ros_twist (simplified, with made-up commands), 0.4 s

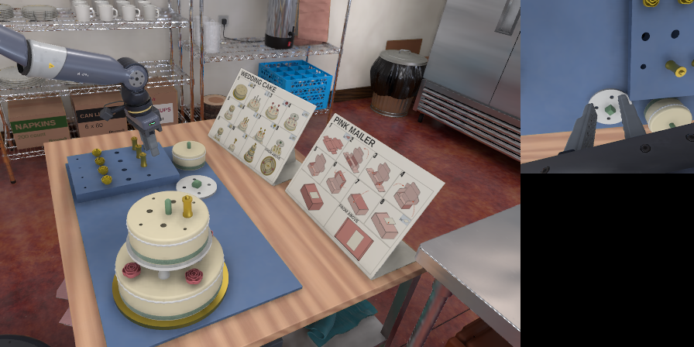R 630 136 954, 18 4 -98, -22 97 -1, 31. Base. Camera 410 -829 1502, 44 72 -53, 88 -47 9

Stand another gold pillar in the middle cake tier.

twist: {linear: {x: 0.008, y: 0.221, z: -0.084}, angular: {x: 0.01, y: 0.01, z: 0.41}}
gripper: {position: 0.031}
cmd_vel: {linear: {x: 0.000, y: 0.000}, angular: {z: 0.000}}
